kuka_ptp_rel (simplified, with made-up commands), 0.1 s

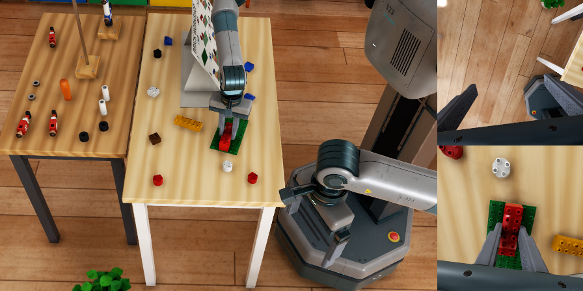R joints 63 42 -91 110 -116 79 23, 514 -204 44, 0 0 -100, 73 -68 0, 30. L joints 106 52 -95 90 100 -98 39, 635 370 403, 0 0 -100, 0 -100 0, 128. Torso joints 761. Base. Camera 1077 725 1365, -31 -53 -79, -89 44 5

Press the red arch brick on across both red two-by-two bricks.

R: PTP_REL {A1 0.00, A2 -0.05, A3 0.00, A4 -0.01, A5 0.03, A6 0.04, A7 0.01}
R: GRIP(54.5)
